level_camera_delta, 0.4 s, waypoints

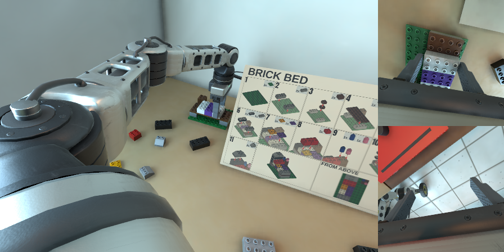R 583 285 -320, 0 100 0, 58 0 -81, 110. L 116 418 590, 0 100 0, -44 0 -90, 69. Base. Head 54 40. Camera 469, 0 65 76, 100 0 0

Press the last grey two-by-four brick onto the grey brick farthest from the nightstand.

R500500500 L492443484500488502500 B500500500
